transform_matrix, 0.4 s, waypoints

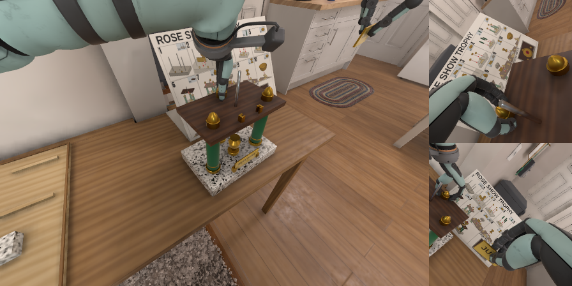R 636 -262 309, 14 10 -98, 79 59 17, 0, tips 12 34 104, 20 44 105, 5 46 105. L 644 -18 189, -1 0 -100, -100 6 1, 25, tips 13 -20 104, 20 -58 105, 5 -58 105. Base. Head 0 21. Camera 317 -1 372, 68 0 -74, 0 -100 0
right matrix: -0.596 0.790 0.141 0.636 0.803 0.588 0.101 -0.262 -0.003 0.173 -0.985 0.309; gripper: 0.000; thumb: 0.012 0.034 0.104; index: 0.020 0.044 0.105; middle: 0.005 0.046 0.105
left matrix: -0.056 -0.998 -0.011 0.644 -0.998 0.056 -0.004 -0.018 0.005 0.011 -1.000 0.189; gripper: 0.025; thumb: 0.013 -0.020 0.104; index: 0.020 -0.058 0.105; middle: 0.005 -0.058 0.105
base: 0.000 0.000 0.000
head: -0.001 0.374

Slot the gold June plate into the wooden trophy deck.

right matrix: -0.596 0.790 0.142 0.636 0.803 0.588 0.099 -0.262 -0.005 0.173 -0.985 0.310; thumb: 0.014 0.047 0.099; index: 0.018 0.037 0.102; middle: 0.005 0.039 0.102
left matrix: 0.679 -0.734 -0.002 0.644 -0.734 -0.679 -0.005 -0.019 0.002 0.005 -1.000 0.190; gripper: 0.026; thumb: 0.012 -0.020 0.104
